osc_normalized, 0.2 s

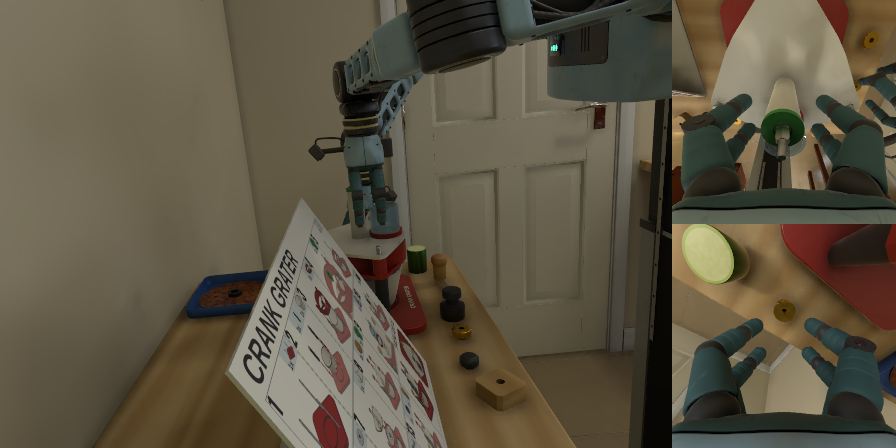R 437 -253 61, 0 0 -100, 82 57 0, 42, tips 19 -29 131, 19 29 131, -19 29 131, -19 -29 131. L 443 -59 184, 0 0 -100, 1 -100 0, 66, tips 18 41 131, 19 -41 131, -19 -41 131, -19 41 131. Base. Camera 480 814 414, 2 -96 -27, -99 0 -10

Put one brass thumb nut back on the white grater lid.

[0.001, -0.001, -0.037, 0.000, 0.000, 0.000, 0.25, 0.000, 0.000, 0.000, 0.000, 0.000, 0.000, 0.000, 0.000, 0.000, 0.000, 0.000, 0.000, 0.000, 0.000, 0.000, 0.000, 0.000, 0.000, -0.19, 0.000, 0.000, 0.000, 0.000, 0.000, 0.000, 0.000, 0.000, 0.000, 0.000, 0.000, 0.000, 0.000, 0.000, 0.000]
